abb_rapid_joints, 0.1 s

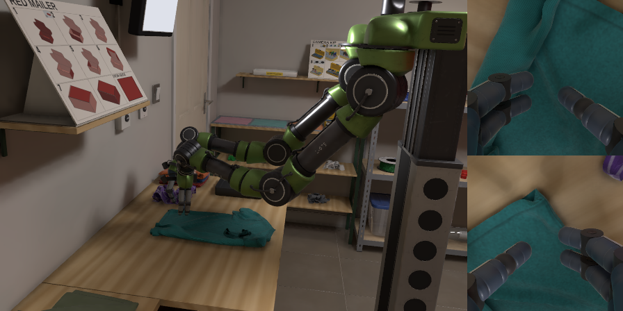R joints 6 35 63 38 -84 110, 701 -213 71, 0 1 -100, -43 -90 -1, 24, tips 0 -21 146, 12 20 147, -12 20 147. L joints -24 33 69 27 -72 132, 643 -80 84, 4 2 -100, 34 -94 0, 22, tips 0 20 145, 12 -19 146, -12 -19 146. Torso joints 610. Base. Camera 261 1293 678, 14 -95 -27, -99 -16 4
T_ROB_R: MoveAbsJ [5.5,34.9,63.2,37.8,-83.5,110.3], vmax, fine, tool0;
T_ROB_R: g_MoveTo 24.0;
T_ROB_R: Set_thumb [0.0,-20.9,145.6];
T_ROB_R: Set_index [11.5,20.0,146.8];
T_ROB_R: Set_middle [-11.5,20.3,146.9];
T_ROB_L: MoveAbsJ [-24.3,32.5,69.2,27.2,-71.7,131.8], vmax, fine, tool0;
T_ROB_L: g_MoveTo 21.6;
T_ROB_L: Set_thumb [0.0,20.0,145.4];
T_ROB_L: Set_index [11.5,-18.6,146.4];
T_ROB_L: Set_middle [-11.5,-18.9,146.5];
Set_torso [610.0];
Set_base [0.0,0.0,0.0];

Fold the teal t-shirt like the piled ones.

T_ROB_R: Set_thumb [0.0,-21.3,146.0];
T_ROB_R: Set_index [11.5,19.9,146.9];
T_ROB_R: Set_middle [-11.5,20.6,147.0];
T_ROB_L: MoveAbsJ [-25.4,28.5,76.9,27.0,-75.5,135.6], vmax, fine, tool0;
T_ROB_L: g_MoveTo 22.5;
T_ROB_L: Set_thumb [0.0,20.3,145.4];
T_ROB_L: Set_index [11.5,-18.7,146.3];
T_ROB_L: Set_middle [-11.5,-19.9,146.3];
Set_base [0.0,0.1,0.0];
